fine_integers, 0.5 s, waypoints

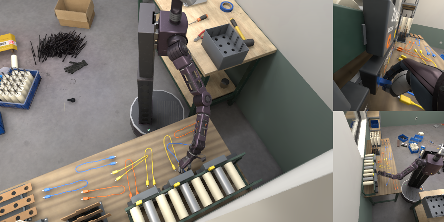R 155 -718 810, 18 -47 -86, -93 -36 0, 9, tips 10 29 104, 19 50 106, 6 51 105, -9 36 47, -18 35 43. Base. Camera -72 -1089 2232, 7 48 -87, 100 0 8
15476,-71815,81027,22843,-15721,6210,887,991,2880,10376,1935,4969,10559,602,5086,10456,-888,3582,4693,-1835,3488,4279,0,0,0

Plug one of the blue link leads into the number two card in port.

15424,-71180,81873,22917,-15746,6203,2045,1050,2203,10400,1899,5623,10558,625,5735,10502,-897,3592,4827,-1777,3394,4377,16,-15,0
